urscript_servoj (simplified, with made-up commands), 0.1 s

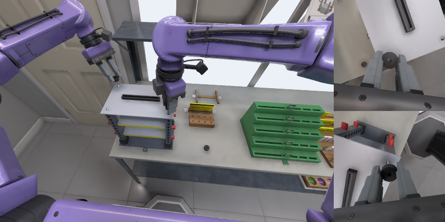R joints 135 12 70 94 -16 -98 -20, 413 28 319, 0 0 -100, -86 -51 0, 27. L joints 126 43 57 69 2 -120 123, 543 264 322, -22 -38 -90, -87 49 0, 25. Torso joints 744. Base. Head 6 52. Camera 125 7 653, 62 6 -78, 10 -99 0
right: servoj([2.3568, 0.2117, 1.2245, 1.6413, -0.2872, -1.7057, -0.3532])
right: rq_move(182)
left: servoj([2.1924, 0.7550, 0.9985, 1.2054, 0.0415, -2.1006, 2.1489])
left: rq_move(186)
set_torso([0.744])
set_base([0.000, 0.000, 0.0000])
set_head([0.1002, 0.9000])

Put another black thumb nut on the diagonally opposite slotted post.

right: servoj([2.3490, 0.2099, 1.2208, 1.6497, -0.3018, -1.6898, -0.3539])
right: rq_move(209)
left: servoj([2.1854, 0.7624, 0.9976, 1.2160, 0.0263, -2.0846, 2.1376])
left: rq_move(213)
